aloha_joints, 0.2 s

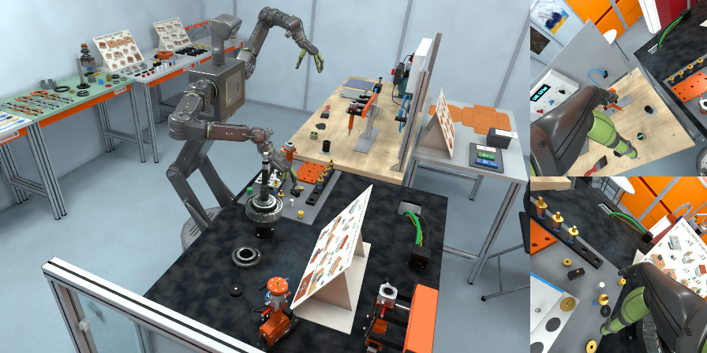R joints 87 75 -95 105 67 -51 36, 506 -368 983, -1 0 -100, 100 6 -1, 96, tips 15 -12 123, 24 105 124, 6 106 125, -10 40 66, -22 40 59. L joints -9 136 41 115 114 -66 52, 408 214 1281, 0 0 -100, -100 0 0, 96, tips 15 12 123, 21 -106 124, 4 -106 125, -13 -107 122, -28 -104 102. Torso joints 468. Base. Camera 938 -1598 1834, -32 78 -54, 92 40 3
[-0.149, 2.368, 0.717, 2.002, 1.982, -1.153, 0.906, 1.00, 0.015, 0.012, 0.123, 0.021, -0.106, 0.124, 0.004, -0.106, 0.125, -0.013, -0.107, 0.122, -0.028, -0.104, 0.102, 1.524, 1.301, -1.663, 1.835, 1.165, -0.895, 0.627, 1.00, 0.015, -0.012, 0.123, 0.024, 0.105, 0.124, 0.006, 0.106, 0.125, -0.010, 0.040, 0.066, -0.022, 0.040, 0.059, 0.468, 0.000, 0.000, 0.000]

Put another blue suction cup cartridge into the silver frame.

[-0.149, 2.369, 0.717, 2.002, 1.982, -1.153, 0.906, 1.00, 0.015, 0.012, 0.123, 0.021, -0.106, 0.124, 0.004, -0.106, 0.125, -0.013, -0.107, 0.122, -0.028, -0.104, 0.102, 1.519, 1.300, -1.665, 1.836, 1.160, -0.890, 0.631, 0.95, 0.015, -0.001, 0.124, 0.024, 0.098, 0.126, 0.006, 0.099, 0.125, -0.010, 0.041, 0.065, -0.022, 0.040, 0.059, 0.468, 0.000, 0.000, 0.000]
